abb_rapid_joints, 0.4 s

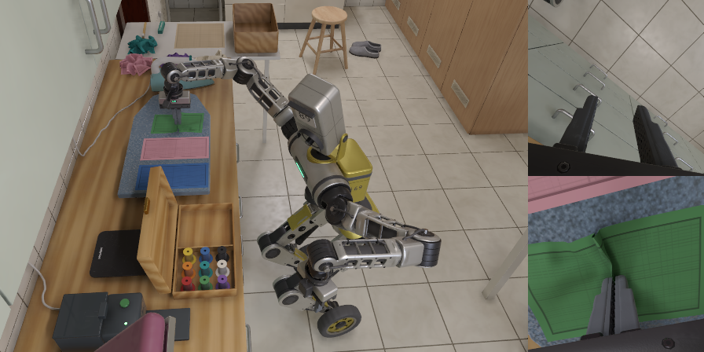R joints 138 48 -128 71 -62 100 -64, 476 -380 85, 0 0 -100, 98 -21 0, 2. L joints 41 122 -23 110 120 -101 21, 247 468 64, 0 0 -100, -26 97 0, 40. Torso joints 210. Base. Camera 572 1003 1128, -22 -68 -70, -96 29 3
T_ROB_R: MoveAbsJ [138.1,48.3,-128.3,70.8,-62.1,100.4,-63.5], vmax, fine, tool0;
T_ROB_R: g_MoveTo 1.8;
T_ROB_L: MoveAbsJ [40.6,122.0,-23.2,110.2,120.4,-100.5,20.8], vmax, fine, tool0;
T_ROB_L: g_MoveTo 40.1;
Set_torso [209.6];
Set_base [0.0,0.0,0.0];

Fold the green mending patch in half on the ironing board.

T_ROB_R: MoveAbsJ [138.8,47.9,-127.9,70.2,-62.3,101.1,-63.6], vmax, fine, tool0;
T_ROB_R: g_MoveTo 0.0;
T_ROB_L: MoveAbsJ [40.7,122.0,-23.2,110.2,120.4,-100.5,20.7], vmax, fine, tool0;
